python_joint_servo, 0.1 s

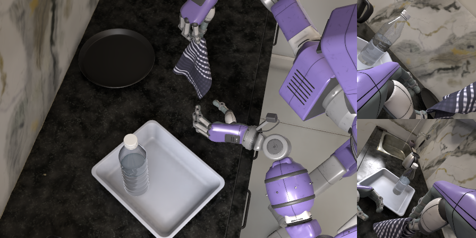R joints -45 71 126 112 112 -98 -5, 293 -450 311, 3 1 -100, 96 26 3, 0, tips 16 38 125, 22 53 126, 4 51 125, -12 47 122. L joints 75 -6 -86 110 -15 -53 140, 316 -347 135, -13 -98 -17, -99 13 0, 38, tips 15 -21 124, 21 -74 125, 4 -75 125, -12 -75 122. Torso joints 348. Camera 793 238 1259, -29 -45 -85, -85 53 2
right.servo_j([-0.777, 1.233, 2.197, 1.954, 1.950, -1.708, -0.082])
right.gripper.move(0.000)
right.move_thumb(0.016, 0.038, 0.125)
right.move_index(0.022, 0.053, 0.126)
right.move_middle(0.004, 0.051, 0.125)
right.move_ring(-0.012, 0.047, 0.122)
left.servo_j([1.316, -0.103, -1.505, 1.913, -0.269, -0.921, 2.452])
left.gripper.move(0.038)
left.move_thumb(0.015, -0.021, 0.124)
left.move_index(0.021, -0.074, 0.125)
left.move_middle(0.004, -0.075, 0.125)
left.move_ring(-0.012, -0.075, 0.122)
torso.move(0.348)

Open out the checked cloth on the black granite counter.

right.servo_j([-0.776, 1.234, 2.196, 1.954, 1.950, -1.710, -0.082])
right.move_thumb(0.016, 0.056, 0.119)
right.move_index(0.020, 0.042, 0.122)
right.move_middle(0.004, 0.047, 0.123)
left.servo_j([1.255, -0.187, -1.520, 1.801, -0.372, -0.891, 2.504])
left.gripper.move(0.040)
left.move_thumb(0.015, -0.019, 0.124)
left.move_index(0.021, -0.074, 0.126)
left.move_middle(0.004, -0.074, 0.125)
left.move_ring(-0.012, -0.076, 0.122)
